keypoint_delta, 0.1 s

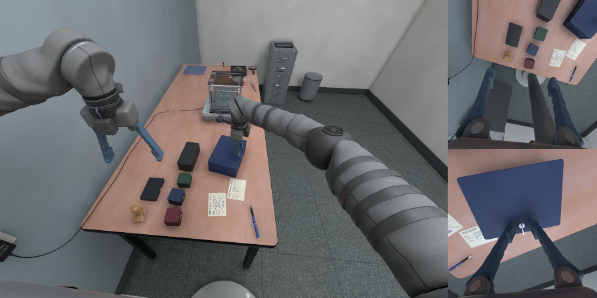R 68 597 575, 4 99 9, 32 -10 94, 36. L -249 362 324, 0 100 0, 100 0 5, 124. Camera 688, 0 72 70, 100 0 0

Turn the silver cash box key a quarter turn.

R500497500511497530490504470 L500500500
